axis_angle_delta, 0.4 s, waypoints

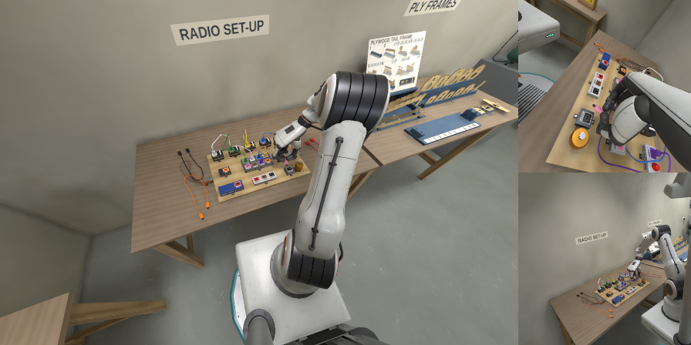R 508 -121 58, -14 0 -99, 1 100 0, 0, tips 25 54 153, 26 80 156, 9 63 91, -14 60 81, -31 59 73. Base. Camera 12 137 715, 57 -14 -81, -25 -97 0

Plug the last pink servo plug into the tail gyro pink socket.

position: 0.9 0.8 -1.4; rotation: -0.02 -0.62 -0.79 3.7; thumb: 0.0 0.2 0.0; index: 0.1 -0.3 -0.1; middle: 0.0 0.1 -0.1; ring: 0.0 0.0 0.0; little: 0.1 0.0 0.1
base: 0.0 0.0 0.0
